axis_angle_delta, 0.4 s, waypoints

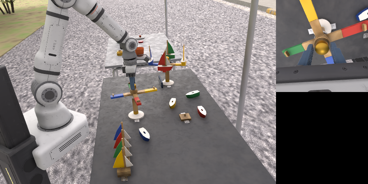R 439 -186 194, 0 0 -100, -86 -50 0, 41. Base. Camera -477 -873 737, 72 52 -46, 55 -83 -9

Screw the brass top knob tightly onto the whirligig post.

position: 0.0 0.0 0.1; rotation: 0.00 0.00 1.00 19.2; gripper: 0.1
base: 0.0 0.0 0.0
